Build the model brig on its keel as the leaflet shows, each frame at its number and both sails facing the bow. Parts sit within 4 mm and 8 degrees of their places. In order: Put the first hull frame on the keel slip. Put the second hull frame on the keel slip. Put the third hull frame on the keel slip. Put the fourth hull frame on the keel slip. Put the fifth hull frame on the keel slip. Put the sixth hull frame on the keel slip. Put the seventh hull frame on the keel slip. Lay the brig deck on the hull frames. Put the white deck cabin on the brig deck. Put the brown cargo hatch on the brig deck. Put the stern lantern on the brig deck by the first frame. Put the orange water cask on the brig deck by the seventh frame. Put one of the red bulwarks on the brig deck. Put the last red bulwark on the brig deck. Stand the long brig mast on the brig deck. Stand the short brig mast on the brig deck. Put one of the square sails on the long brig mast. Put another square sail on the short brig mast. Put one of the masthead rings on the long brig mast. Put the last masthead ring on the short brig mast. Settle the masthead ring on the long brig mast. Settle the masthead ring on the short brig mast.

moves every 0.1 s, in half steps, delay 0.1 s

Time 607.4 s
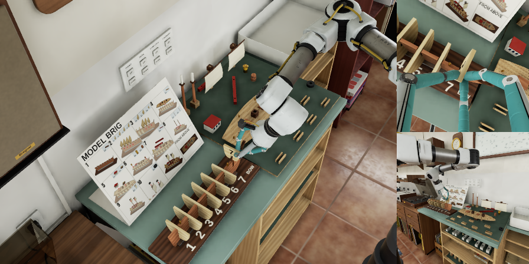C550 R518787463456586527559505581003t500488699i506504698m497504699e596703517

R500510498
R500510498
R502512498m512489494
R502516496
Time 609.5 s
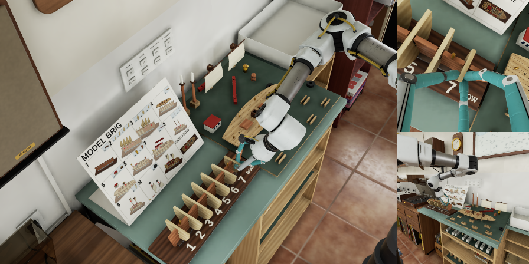C550 R518803463456585527559505581004t500487699i506504698m497504699e594711515

Rt500499500i502501500m498501500
Rt500499500
hold
hold
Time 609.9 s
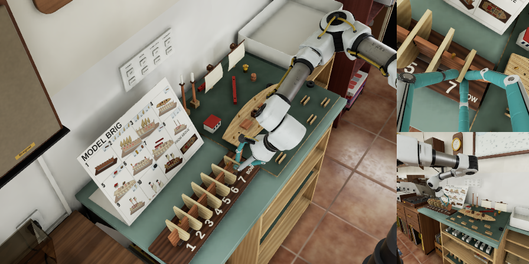C550 R518803463456585527559505581009t500485699i508506698m494506699e594711515

R502480496i501500500m499500500
R502460498500502500500t500498500i504502500m493503500e506474505
R502438502498510498500t500492500i510505500m488505500
R501428510497518494500t500488500i513507501m486507500
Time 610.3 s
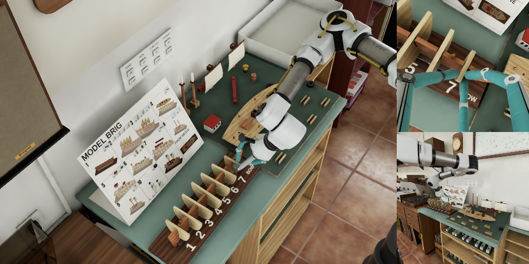C550 R518800463456586527559505581012t500484699i509506698m492506699e594710515

R504424524495528491500t500492500
R504422541493538489500
R508430559491544489500
R511440569489550489500m499500500
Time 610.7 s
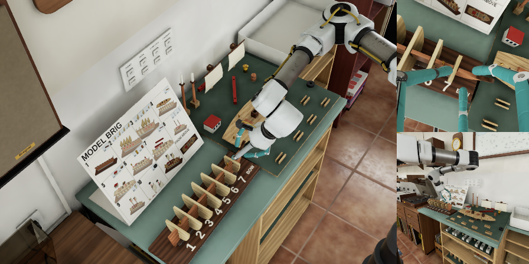C550 R519789467463588530569504572038t500474699i522513699m479513699e595704516

R514462578487552489500
R514480582485552488500
R514504582485554488500
R516520582483556490500
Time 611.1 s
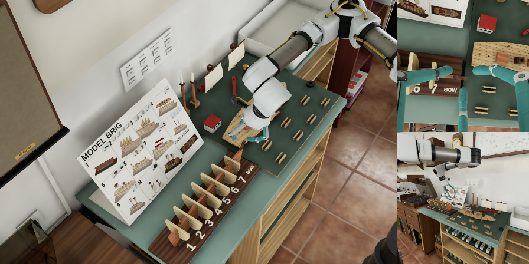C550 R522782480478592532587504550039t500474699i522513699m478513699e599701518

R520532582483558492500
R522538585480560494500e541516514
R526540587480562496500
R525538589480564498500
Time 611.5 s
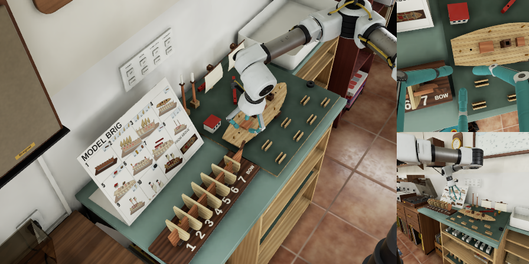C550 R525787493492596527598502519039t500474699i522513699m478513699e605704521

R527538589480564500500
R529540591480562502500
R529542595480562504500
R530546599480562504500
